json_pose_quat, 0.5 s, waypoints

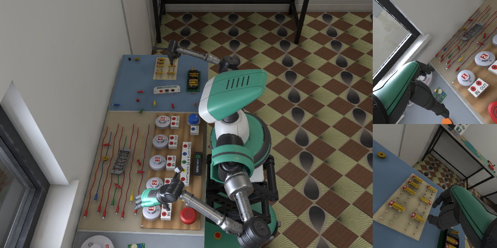R 380 -672 89, 4 1 -100, 0 -100 -1, 9, tips 15 30 125, 15 64 125, 6 44 74, -10 40 66, -21 40 60. L 358 375 245, 0 0 -100, -97 26 0, 96, tips 15 12 123, 21 -106 124, 4 -106 125, -13 -107 122, -28 -104 102. Base. Camera 145 1052 1563, 6 -64 -77, -100 -5 -4
{"right": {"position": [0.380, -0.672, 0.089], "rotation": [0.004, -1.000, 0.000, -0.020], "gripper": 0.009, "thumb": [0.015, 0.030, 0.125], "index": [0.015, 0.064, 0.125], "middle": [0.006, 0.044, 0.074], "ring": [-0.010, 0.040, 0.066], "little": [-0.021, 0.040, 0.060]}, "left": {"position": [0.358, 0.375, 0.245], "rotation": [0.001, -0.610, 0.793, 0.000], "gripper": 0.096, "thumb": [0.015, 0.012, 0.123], "index": [0.021, -0.106, 0.124], "middle": [0.004, -0.106, 0.125], "ring": [-0.013, -0.107, 0.122], "little": [-0.028, -0.104, 0.102]}, "base": [0.000, 0.000, 0.000]}

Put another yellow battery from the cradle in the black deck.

{"right": {"position": [0.467, -0.728, 0.048], "rotation": [-0.004, -0.999, -0.001, -0.044], "thumb": [0.016, 0.030, 0.124], "middle": [0.006, 0.044, 0.075], "ring": [-0.010, 0.040, 0.065]}, "left": {"position": [0.359, 0.375, 0.245]}}
